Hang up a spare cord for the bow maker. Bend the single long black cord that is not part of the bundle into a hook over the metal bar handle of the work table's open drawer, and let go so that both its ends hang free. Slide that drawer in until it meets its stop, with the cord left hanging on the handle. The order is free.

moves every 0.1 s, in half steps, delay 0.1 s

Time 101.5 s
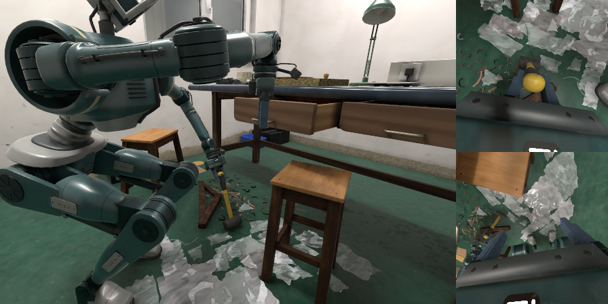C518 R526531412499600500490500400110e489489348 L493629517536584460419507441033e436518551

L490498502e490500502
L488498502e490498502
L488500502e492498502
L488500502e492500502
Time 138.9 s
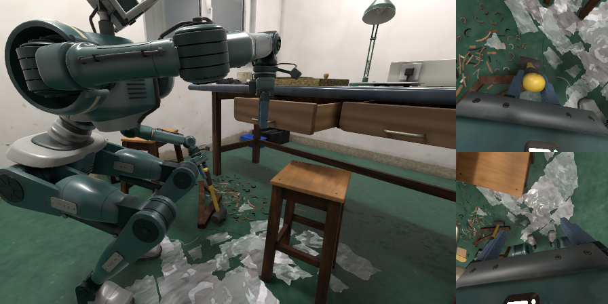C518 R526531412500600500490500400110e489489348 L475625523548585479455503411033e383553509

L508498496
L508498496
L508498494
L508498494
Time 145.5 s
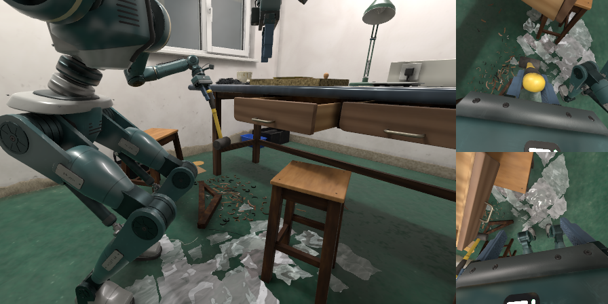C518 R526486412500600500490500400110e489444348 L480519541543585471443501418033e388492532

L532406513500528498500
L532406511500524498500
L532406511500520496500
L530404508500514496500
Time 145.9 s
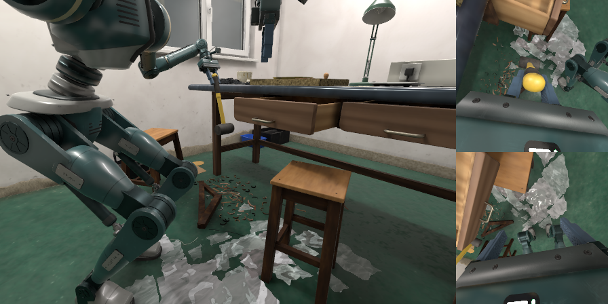C518 R526486412500600500490500400110e489444348 L487500544534586462427499432033e402483545

L528404506498508496500
L526404504
L526404504498500496500
L526404504498500496500
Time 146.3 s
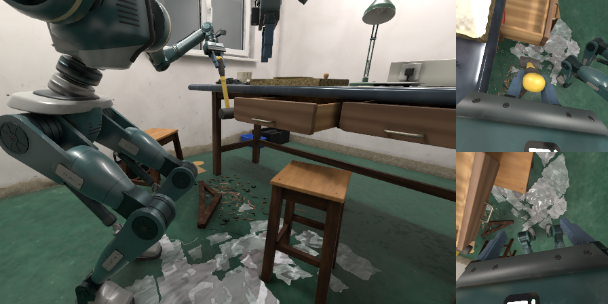C518 R526486412500600500490500400110e489444348 L493479545532586459422499438033e414473552

L528404502496500494500
L534410491
L542420477
L555444457
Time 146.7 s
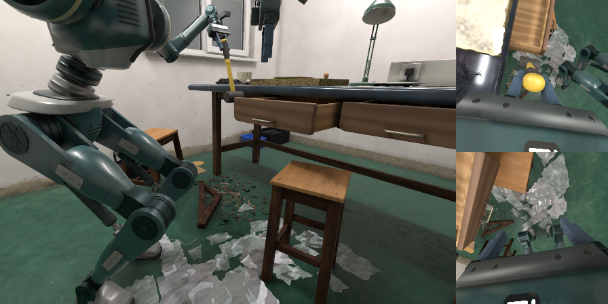C518 R526486412500600500490500400110e489444348 L499459545533585458422500438033e425462555

L563466439
L563484431
L563492427
L563498425
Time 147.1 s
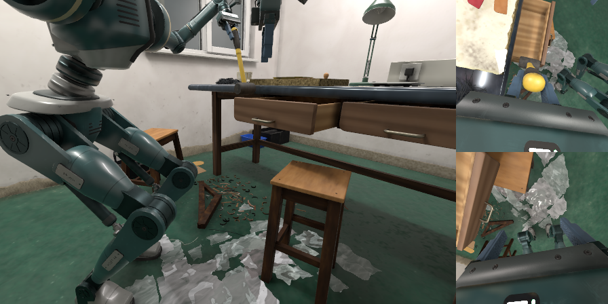C518 R526486412500600500490500400110e489444348 L512451533533584458422500438033e434451555

L563500425
L561502427
L561504427e546466485
L561508425
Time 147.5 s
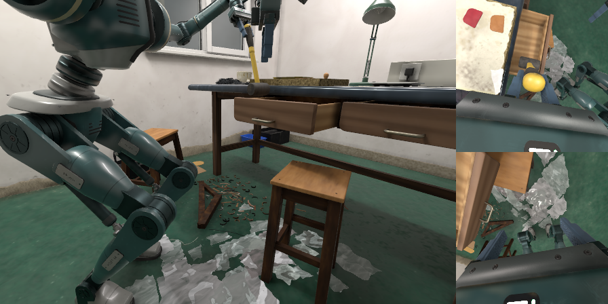C518 R526486412500600500490500400110e489444348 L526452517533584458422500438033e443441553

L563510425498500498500
L561508427
L561508427e555454465
L561510427500500498500e555450459
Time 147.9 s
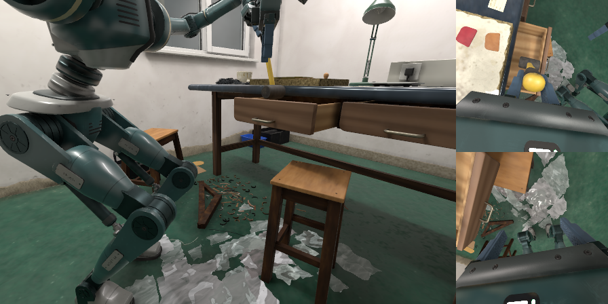C518 R526486412500600500490500400110e489444348 L540454500533584457422499438033e454434548

L561508427
L561508427e557462449
L559510431e555462445
L551514443
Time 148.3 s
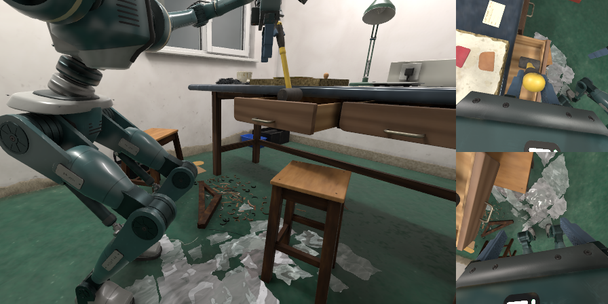C518 R526486412500600500490500400110e489444348 L553457484533584458422499438033e467424538

L539520457
L528528470
L520530478
L514532484
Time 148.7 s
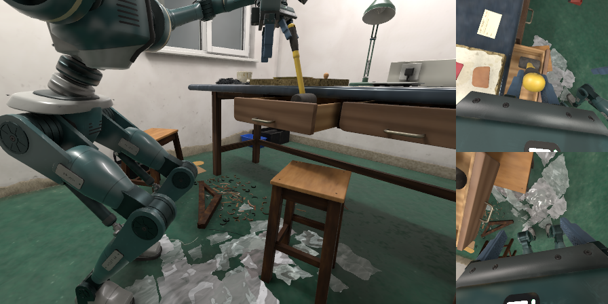C518 R526486412500600500490500400110e489444348 L562463473533584458422500438033e476421530

L512534486e512498486
L512532488
L510526492
L506514496
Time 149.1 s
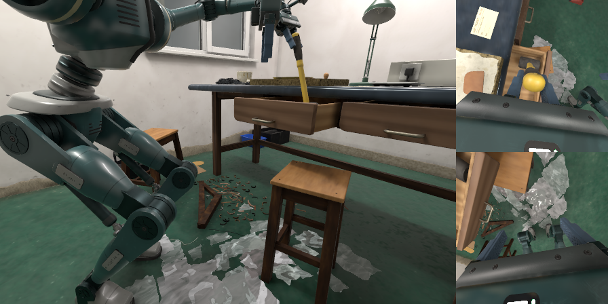C518 R526486412499600500490500400110e489445348 L565471470533584458422500438033e479422527

hold
hold
hold
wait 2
L500500500
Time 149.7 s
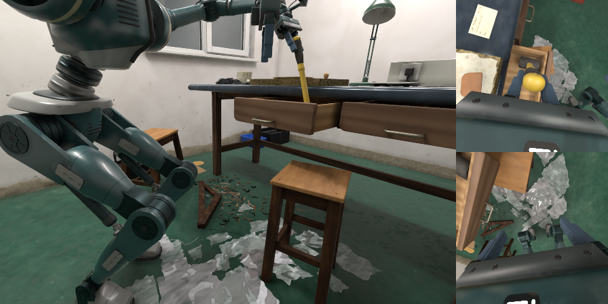C518 R526486412499600500490500400110e489444348 L566473470533585458422500438033e480423526

L502504500
L500506500
L500506500
L500506500
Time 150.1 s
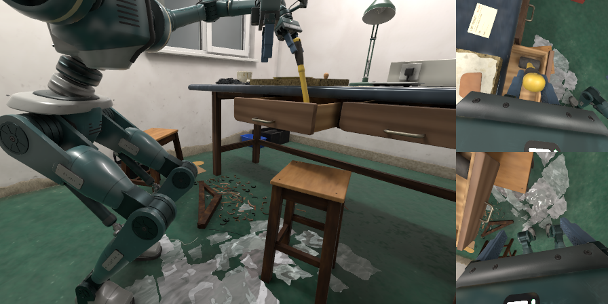C518 R526486412499600500490500400110e489444348 L566475469533585458422500438033e480423526

L500506502
L500506500
L500506500
L500506500
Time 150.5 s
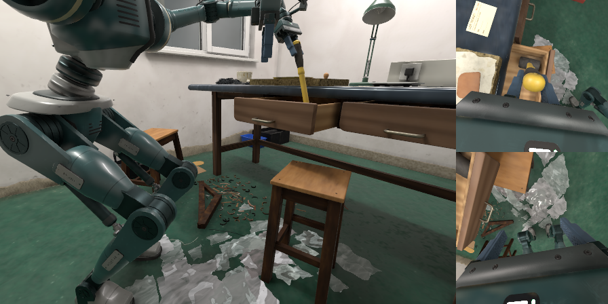C518 R526486412499600500490500400110e489444348 L566477470533584458422500438033e480424526

L498504500
L500496500
L500496500
hold
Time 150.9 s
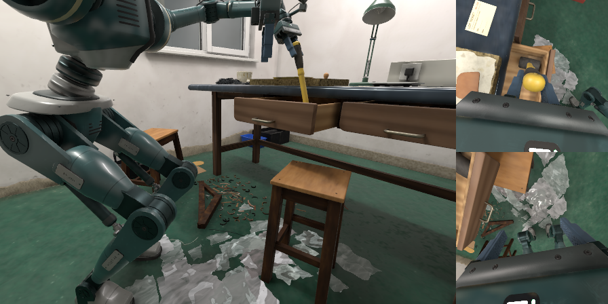C518 R526486412499600500490500400110e489444348 L566477470533584458422500438033e480424526

hold
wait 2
L498498502
L492504512
L484512526e484498518
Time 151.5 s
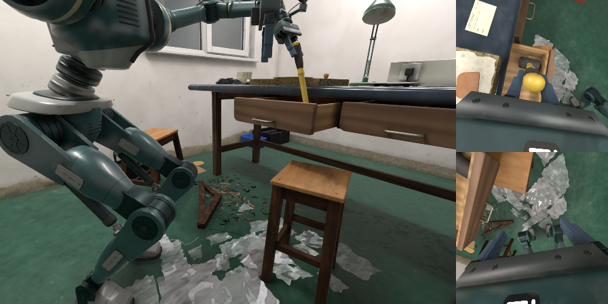C518 R526486412499600500490500400110e489444348 L566477470533584458422500438033e480424527

L475518534502500500500e478492520
L473524538506500502500
L475528538508500502500
L477532536508500502500
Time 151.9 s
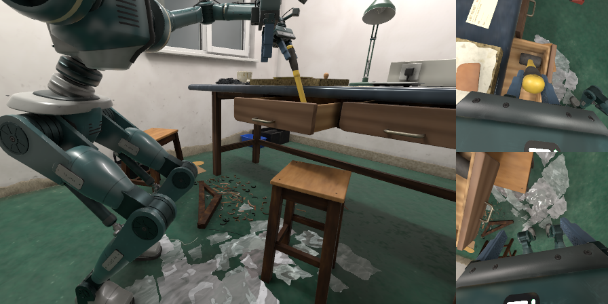C518 R526486412500600500490500400110e489445348 L562480476534583457422500437033e475425532

L477536534510500502500
L477540534510498504500
L479546534512498504500
L479550532514498504500
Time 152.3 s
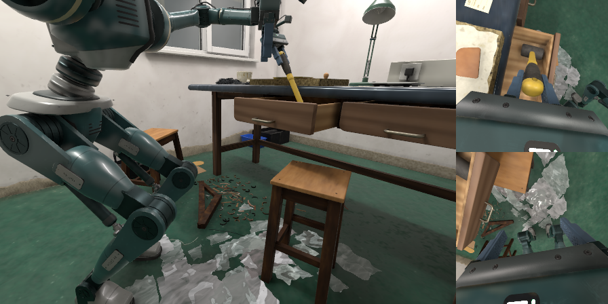C518 R526486412500600500490500400110e489445348 L556484483533584458422500438033e470427537

L482556530514498506500
L484558526514498506500
L484562522516498506500
L486562522516498504500
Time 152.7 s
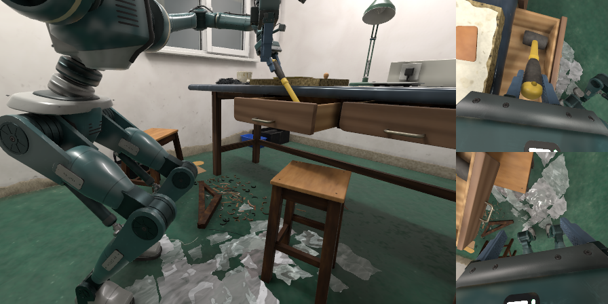C518 R526486412500600500490500400110e489445348 L551491490531587461422500438034e466429541

L486556522514498504500
L486556520514498504500
L488558518514498504500e512492490
L488548520514498504500e514484486
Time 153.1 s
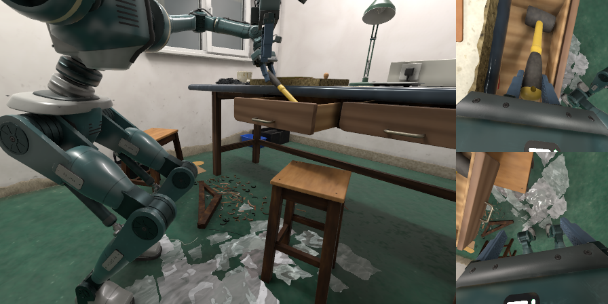C518 R526486412500600500490500400110e489445348 L547502495528591468422502438034e465431542

L488544518512498504500
L490546516512498504500
L490546516512498506500
L490548514512500506500
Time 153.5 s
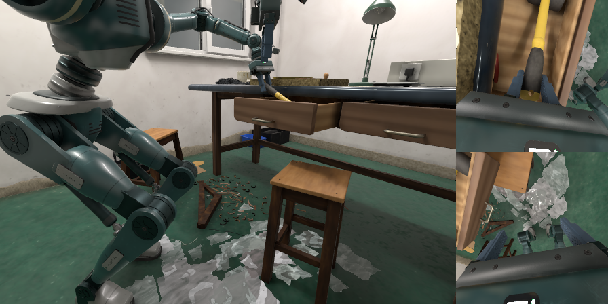C518 R526486412500600500490500400110e489444348 L544511499524594475422504437033e467430540

L494548512512500506500
L492544510512500506500
L496538508510500504500
L496532504508500504500
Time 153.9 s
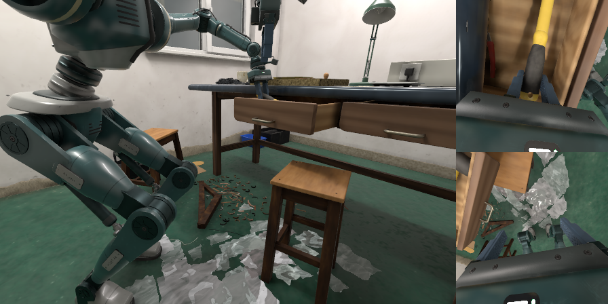C518 R526486412500600500490500400110e489444348 L542521502520596482422504437033e470431538

L496528504508500504500
L498526502508500504500e524496478
L498526502506500504500e526492474
L500524502506502504500
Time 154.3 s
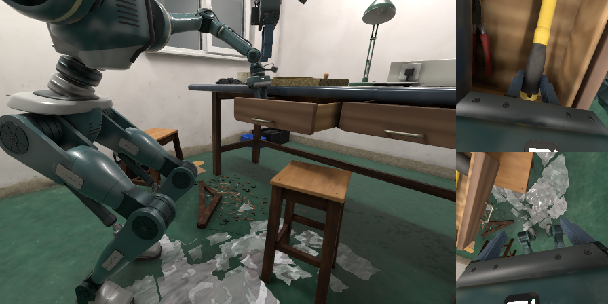C518 R526486412500600500490500400110e489444348 L540528503517598486423505437033e474431536

L498524504
L498522502506500504500
L500514500
L502504498504502500500
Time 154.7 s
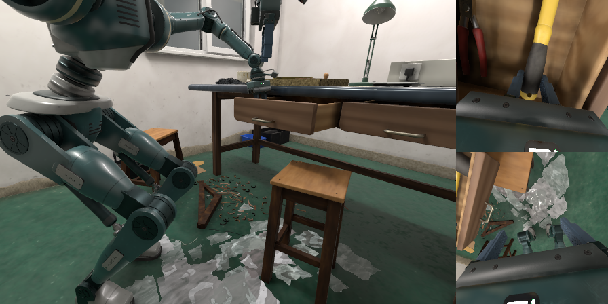C518 R526486412500600500490500400110e489445348 L540533504515598489423504437033e477432533

hold
hold
L500500498
L500502498
L502506498
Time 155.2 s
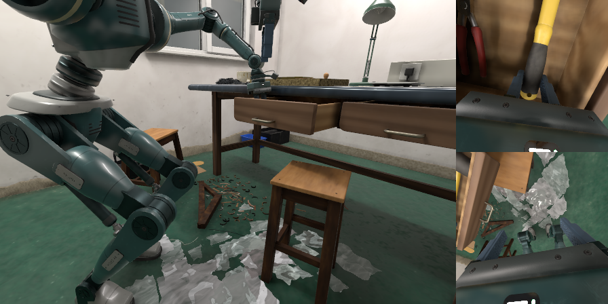C518 R526486412500600500490500400110e489445348 L540533504514598490423505437033e478432532

L502508498
L502508498504500502500
L502508496
L502508496
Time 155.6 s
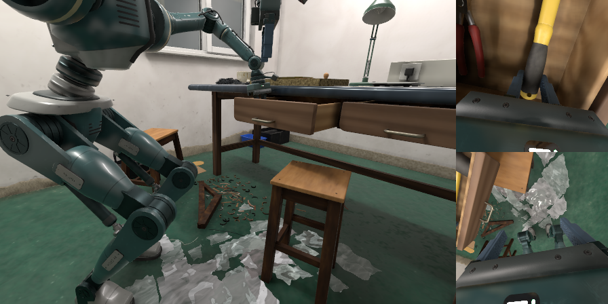C518 R526486412500600500490500400110e489445348 L540535504514599491423505437033e479432532

L502508498504502502500
L502508498
L502508496
L504508496504502500500e516494480
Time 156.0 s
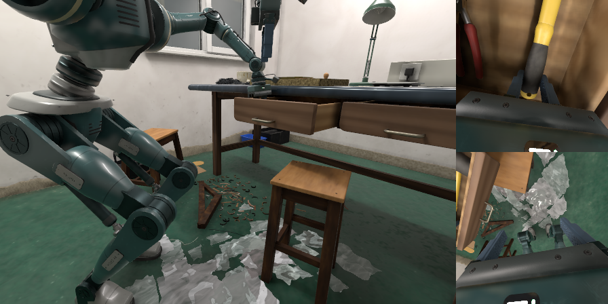C518 R526486412500600500490500400110e489445348 L540537504512599492423505437033e480433530

L504508496e520494476
L502506498e514494482
hold
L500502500
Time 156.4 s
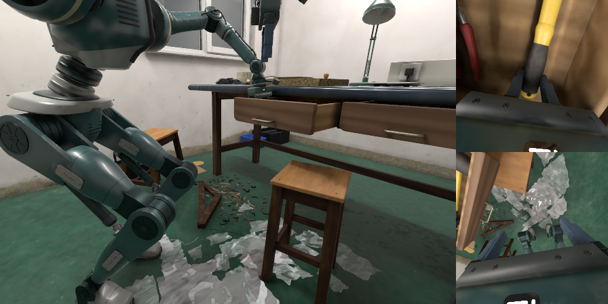C518 R526486412500600500490500400110e489444348 L540539504512599493422505437033e482432527

hold
L500500500502500502500
hold
hold
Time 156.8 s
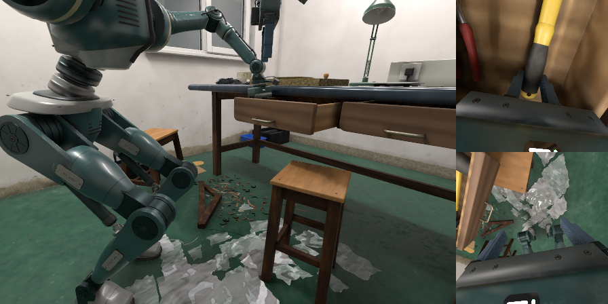C518 R526486412500600500490500400110e489445348 L540539504512599493422505437033e482432527

L500498500498500498500
hold
hold
hold
L500498500
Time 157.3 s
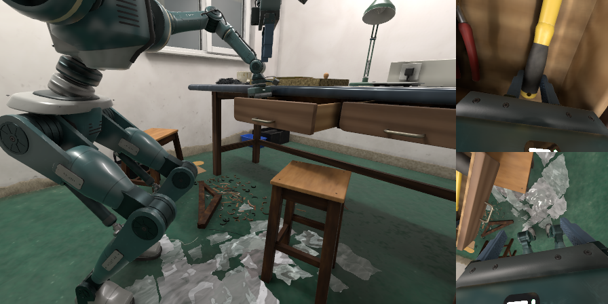C518 R526486412499600500490500400110e489445348 L540539504512599492423504437033e482432528

hold
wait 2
L500498500498500500517
L500500500500500500500
hold
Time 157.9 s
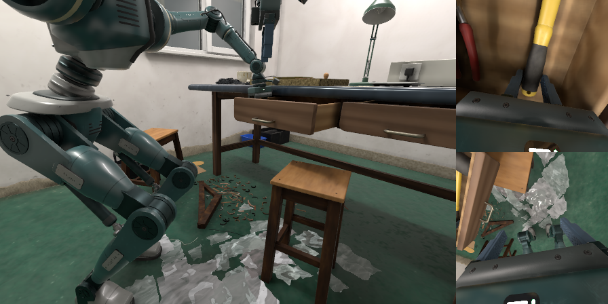C518 R526486412500600500490500400110e489444348 L540538504511599492423504437042e482432528

hold
hold
L500486500504500500500
L502466500
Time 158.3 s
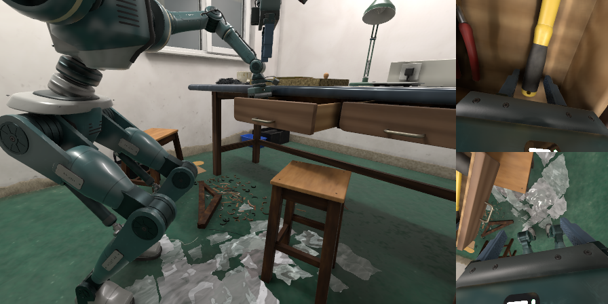C518 R526486412500600500490500400110e489444348 L540538504512599493423505437050e482432528

L502446496502502500500
L500434496500502498474
L498420494502500492500
L494408490504500488500
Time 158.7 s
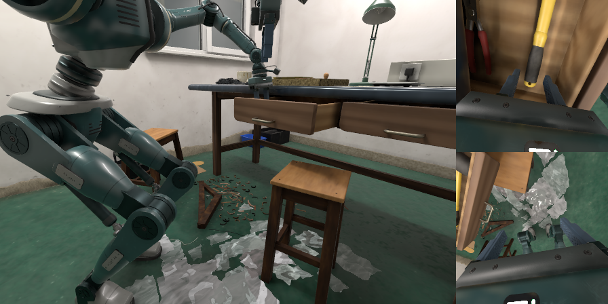C518 R526486412499600500490500400110e489445348 L540526503513599495422507438044e479426529

L480416478504502482500e454434503
L461438461506502476500e452438501
L445462449508502474500e456462511
L437480441508504474500e468478509
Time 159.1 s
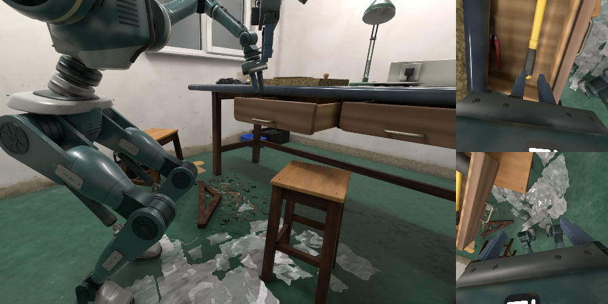C518 R526486412499600500490500400110e489445348 L534510497528596499424522439024e469413530

L433492437508504474500e484482498
L431496435508502472500e498492494
L439516443508502472500e526522496
L455546457508504472500
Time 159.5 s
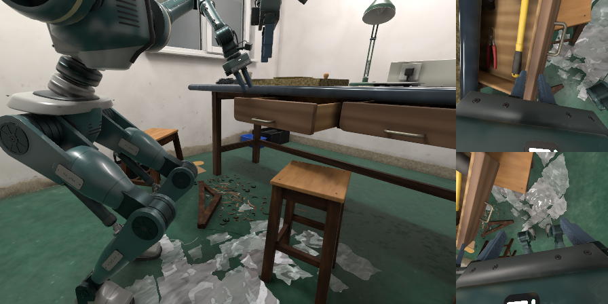C518 R526486412499600500490500400110e489445348 L519508483547588504428541444024e464409530

L476566472506502476500
L494574486506502480500
L504568498504502486500
L510554506504502490500
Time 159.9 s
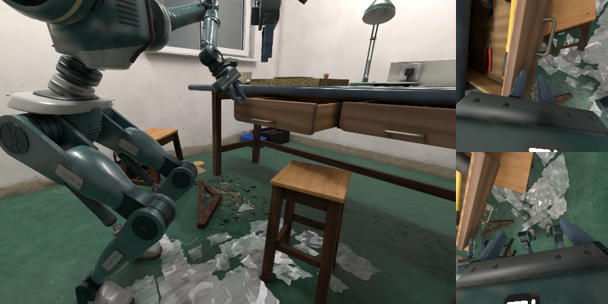C518 R526486412500600500490500400110e489444348 L514523478560579508435555448024e479423527

L520534516
L530516524
L535504531500500498500
L541502533
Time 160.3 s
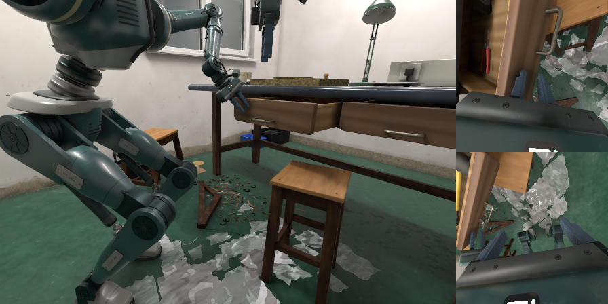C518 R526486412500600500490500400110e489444348 L518529481562578508436557449022e482430527

L553502543502498498500
L551502541
L549502541
L551502541
